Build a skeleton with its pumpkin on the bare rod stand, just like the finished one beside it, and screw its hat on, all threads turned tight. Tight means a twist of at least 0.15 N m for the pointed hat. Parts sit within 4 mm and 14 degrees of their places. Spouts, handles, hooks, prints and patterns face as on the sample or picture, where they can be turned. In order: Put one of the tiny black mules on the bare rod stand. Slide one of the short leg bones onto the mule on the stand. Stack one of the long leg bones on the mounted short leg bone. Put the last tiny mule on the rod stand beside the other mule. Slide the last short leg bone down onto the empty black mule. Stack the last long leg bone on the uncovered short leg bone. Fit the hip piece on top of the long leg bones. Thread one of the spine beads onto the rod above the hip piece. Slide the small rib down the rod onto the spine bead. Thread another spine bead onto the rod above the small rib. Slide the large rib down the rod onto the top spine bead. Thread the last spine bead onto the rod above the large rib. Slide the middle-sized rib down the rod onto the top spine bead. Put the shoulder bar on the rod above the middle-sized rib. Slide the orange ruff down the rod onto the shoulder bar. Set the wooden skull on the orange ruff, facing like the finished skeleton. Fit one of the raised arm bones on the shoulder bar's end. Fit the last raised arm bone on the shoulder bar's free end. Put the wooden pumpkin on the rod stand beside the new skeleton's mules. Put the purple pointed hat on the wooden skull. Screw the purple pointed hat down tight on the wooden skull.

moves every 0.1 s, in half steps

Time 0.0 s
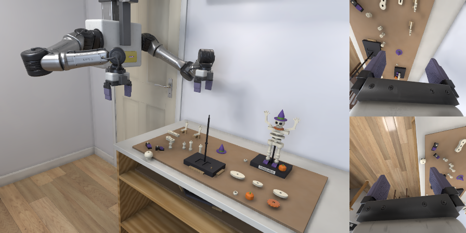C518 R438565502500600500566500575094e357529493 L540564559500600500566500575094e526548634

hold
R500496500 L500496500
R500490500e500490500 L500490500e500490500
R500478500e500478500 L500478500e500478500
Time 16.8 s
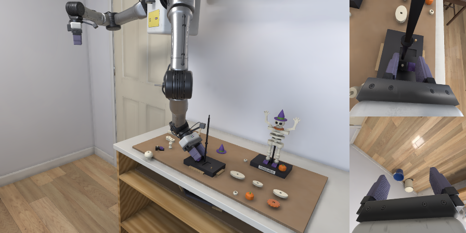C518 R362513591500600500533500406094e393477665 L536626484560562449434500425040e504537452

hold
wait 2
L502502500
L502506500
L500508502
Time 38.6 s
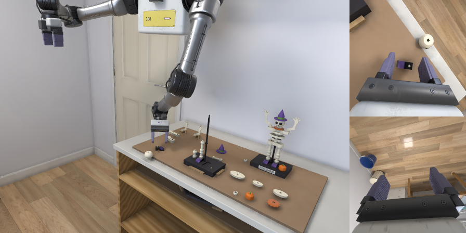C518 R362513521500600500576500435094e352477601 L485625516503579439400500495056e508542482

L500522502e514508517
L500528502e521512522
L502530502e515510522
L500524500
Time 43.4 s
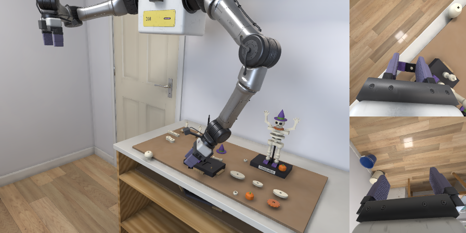C518 R362513521500600500576500435094e352477601 L520619460440579507512501599040e567505439

L563504519502538500500e512490499
L565504527502538500500e512494503
L566504533500538500500e513496505
L565506539500538500500e509500505
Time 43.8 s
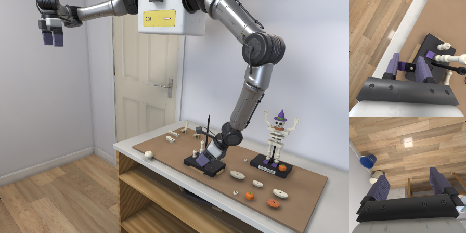C518 R362513521500600500576500435094e352477601 L532620465443579522536500593040e570503440

L555506544500534500500e505504506
L540506548500528500500e499508506
L514512551500524500500
L493520549500522500500
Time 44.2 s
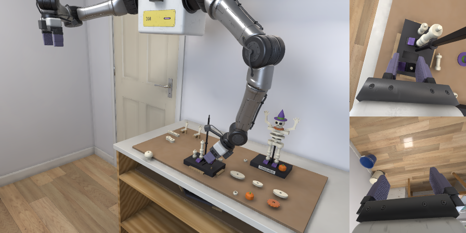C518 R362513521500600500576500435094e352477601 L543621474450580535557500582040e570505441

L482526536500516500500
L481526524500510498500
L487514512
L496504502500502500500
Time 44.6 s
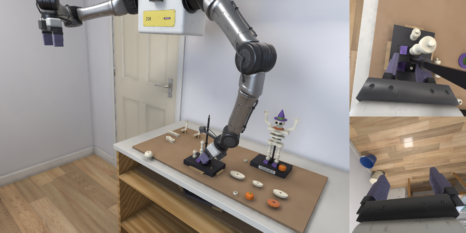C518 R362513521500600500576500435094e352477601 L539626482455580540566500575040e566511443

hold
hold
hold
L500502500
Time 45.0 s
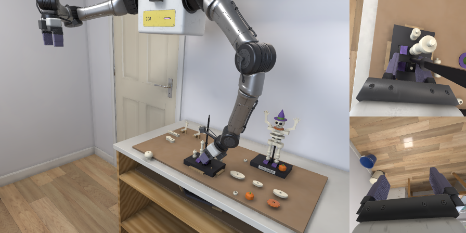C518 R362513521500600500576500435094e352477601 L539626482455580540566500575040e565511443

hold
L500506500
L500510500
L500512500
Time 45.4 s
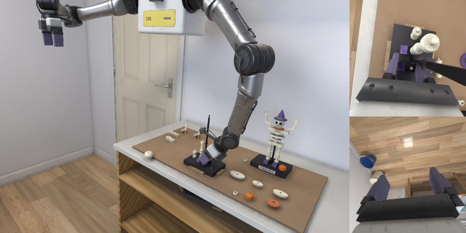C518 R362513521500600500576500435094e352477601 L539627481454580540566501575040e565512443

L500500500
hold
hold
hold
hold
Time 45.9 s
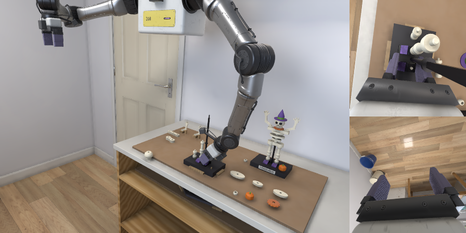C518 R362513521500600500576500435094e352477601 L539627481455580540566500575040e565511443

hold
hold
L500498500498500498500
L500496500
L500496500498500498500
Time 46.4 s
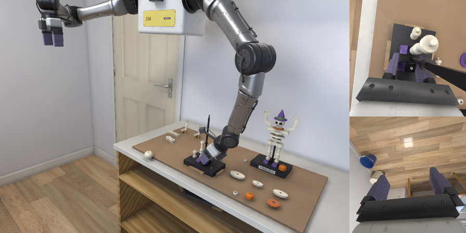C518 R362513521500600500576500435094e352477601 L539627481455581539566500575040e566511443

L500500500
L500506500
L500510500
L500510500
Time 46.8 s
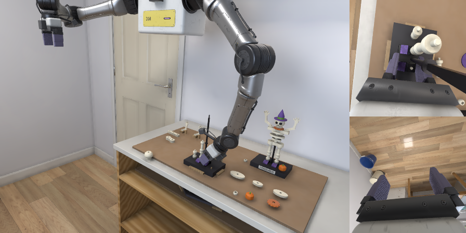C518 R362513521500600500576500435094e352477601 L539628481456581539566501575040e565512444

L500506500
hold
hold
L500500500500498500511
hold
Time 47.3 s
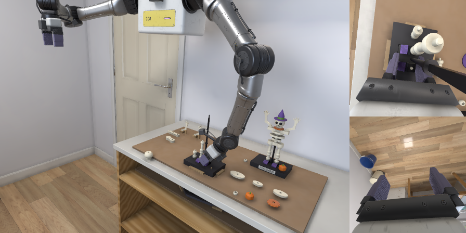C518 R362513521500600500576500435094e352477601 L539629481455581538566501575040e565512444

L500500500500500500500
hold
hold
hold
L502498498
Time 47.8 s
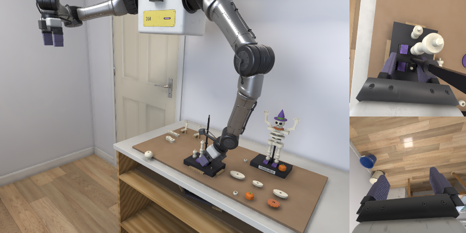C518 R362513521500600500576500435094e352477601 L539629481455581538566501575051e565512444

L513488488
L524478479500498500500
L529474473498486502500
L529478473496474504500
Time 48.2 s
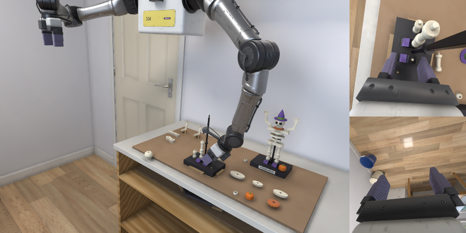C518 R362513520500600500576500435094e352477601 L543625477453581536563501578051e569508442

L530486477496470504500
L524490479496472504500
L520494484498476504500
L519498490498480504500
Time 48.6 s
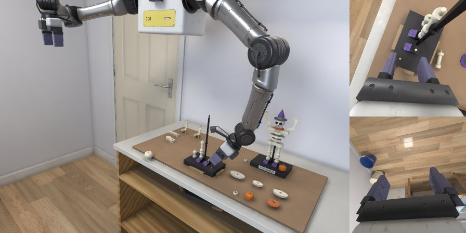C518 R362513521500600500576500435094e352477601 L548622473445580525547505588051e577505446

L516500496498484504500
L513500505498486502500
L509500507498484502500
L509498509498484502500
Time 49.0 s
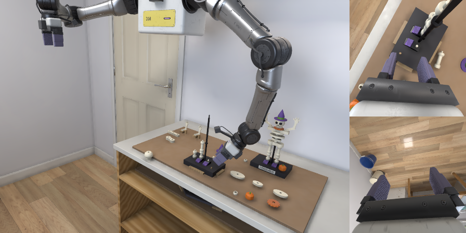C518 R362513521500600500576500435094e352477601 L552622473441579516534507594051e580506449

L507498511496482502500
L506498513496480502482
L502500520498476504500
L498500520497474506500
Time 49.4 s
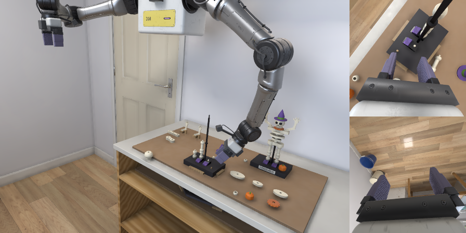C518 R362513521500600500576500435094e352477601 L553622476437578505519509598051e584507453

L497498523496470504500
L495498523496466504500
L493498523495466507500
L491498523495464507500
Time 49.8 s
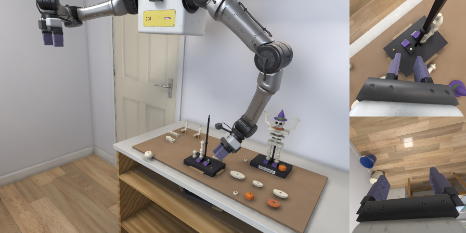C518 R362513521500600500576500435094e352477601 L552622480435575489497512599033e587510459

L490498521496462504500
L488498519497464506500
L488498519495464507500
L488498519495462507500
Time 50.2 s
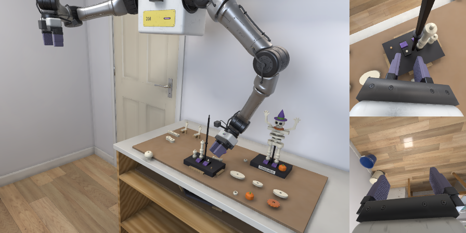C518 R362513521500600500576500435094e352477601 L549621485438571466467515593033e589515467

L486498520497462506500
L486498518497464506500
L486498518494464505500e491526531
L486498518494464505500
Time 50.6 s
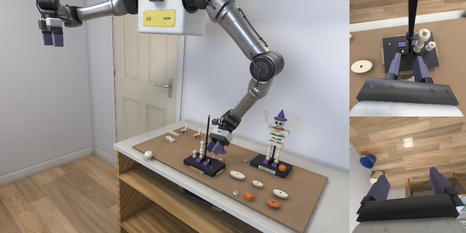C518 R362513521500600500576500435094e352477601 L547621489448567448441516579033e588520474

L484498518497464506500
L488498517497462506500
L486498516495462507500
L484498516495464507500
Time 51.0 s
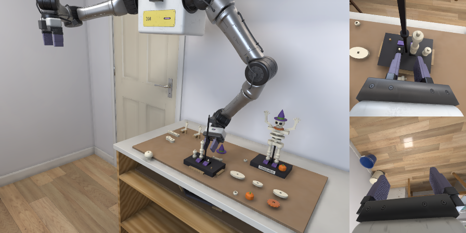C518 R362513521500600500576500435094e352477601 L543620493461563433421515559033e586525482

L484498518495464507500
L484498518496464504500
L482498518496462504500
L481498514495462507500
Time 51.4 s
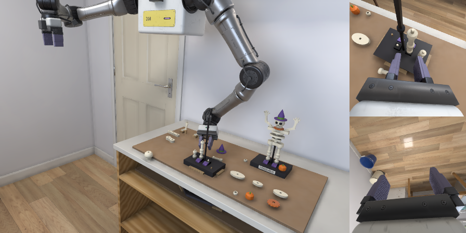C518 R362513521500600500576500435094e352477601 L540620497479560423407513535033e583530491

L481498514495464507500
L481496514496466504500
L479496510496468504500
L477496509497470506500
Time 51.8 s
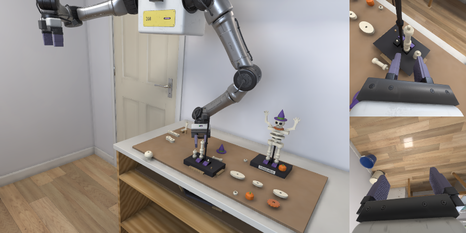C518 R362513521500600500576500435094e352477601 L536619500498557418401509509033e579535499

L479498506496472504500
L480498504496474504500
L482496498496476504500e477512511
L483496496498480502500
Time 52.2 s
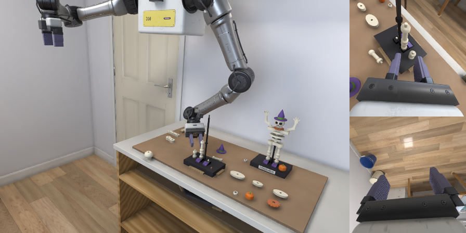C518 R362513521500600500576500435094e352477601 L531619501513555417401506489033e574538504

L485498492498482502500
L487498491498482502500
L490496485498482502500
L494498481498482504500
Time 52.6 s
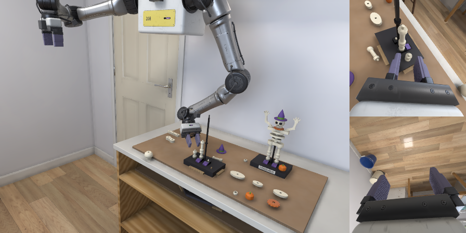C518 R362513521500600500576500435094e352477601 L528618498523554419403504475033e571539505

L499498474496480504500
L505498471496478504500
L507498473498482502500
L510500479498486502500
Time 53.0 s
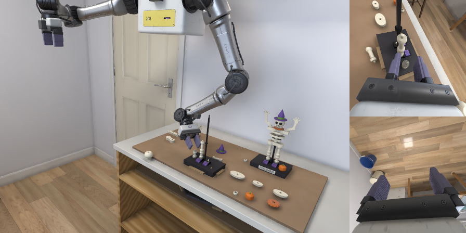C518 R362513521500600500576500435094e352477601 L529618493533553422408501461033e571539504

hold
L502500498500498500500
hold
hold
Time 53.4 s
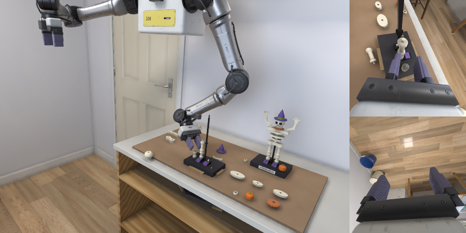C518 R362513521500600500576500435094e352477601 L530618491536553423409500458033e571539504

L502514500
L502528500
L500534500
L500532500
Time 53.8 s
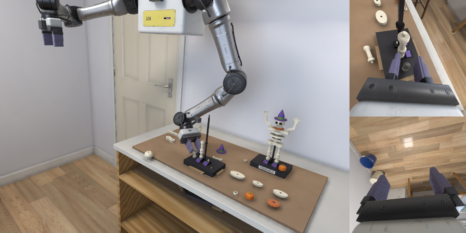C518 R362513521500600500576500435094e352477601 L530622491536553423409500458033e568541505

L500526500
L500518500
L500510500
hold
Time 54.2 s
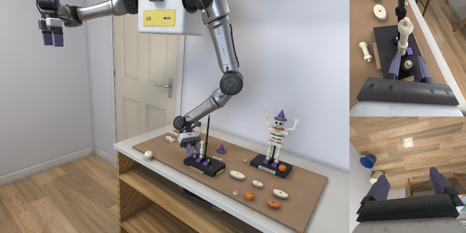C518 R362513521500600500576500435094e352477601 L530627491536553423409500458033e565542506

hold
L500498500500500500467
hold
L500500500
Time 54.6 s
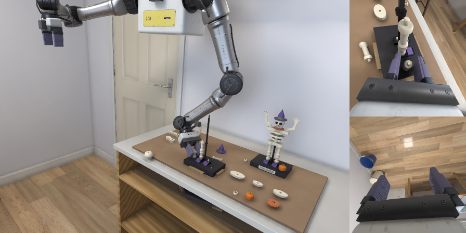C518 R362513521500600500576500435094e352477601 L530627491536553423409500458033e565542506

hold
hold
hold
hold
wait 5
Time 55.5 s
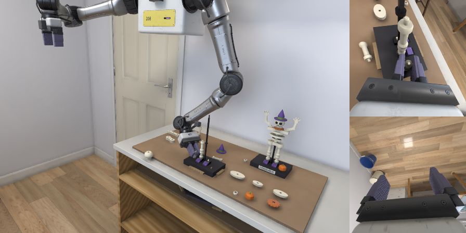C518 R362513521500600500576500435094e352477601 L530627491536553423409500458017e565542506

L498482502500502500500
L497466506500504500500
L493458523500512500500
L483458542500522500500
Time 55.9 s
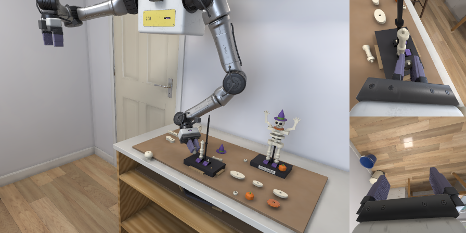C518 R362513520500600500576500435094e352477601 L529621493532553422408500462017e569540506

L478456557498530500500
L480454559498534500500
L490450549500534498500
L496444537500534500500e542480499
